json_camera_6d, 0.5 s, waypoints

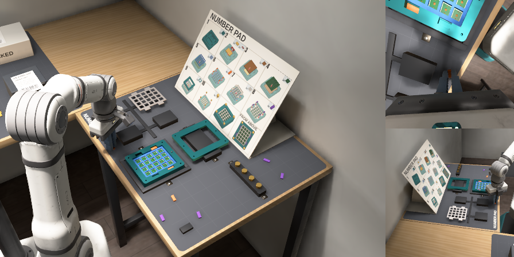R -251 51 1359, 0 73 68, -46 61 -65, 7. Camera 985, 0 -73 -69
{"arm": {"position": [-0.251, 0.051, 1.359], "rotation": [0.889, 0.316, -0.332, -0.458, 0.606, -0.650], "gripper": 0.007}}

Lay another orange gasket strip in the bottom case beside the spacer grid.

{"arm": {"position": [-0.229, 0.023, 1.315], "rotation": [0.995, 0.005, -0.100, -0.076, 0.683, -0.726], "gripper": 0.000}}
